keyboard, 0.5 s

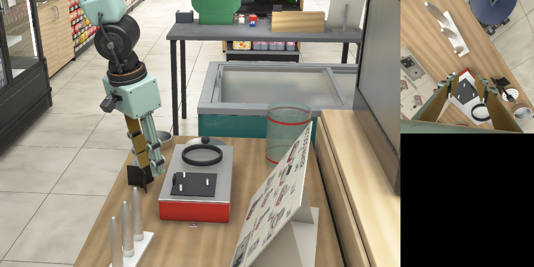R -132 587 1119, 15 98 12, -62 0 79, 52. Camera 774, 0 41 91, 100 1 0

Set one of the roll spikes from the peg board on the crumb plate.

> a15 r16 s41 k5 q18 j4
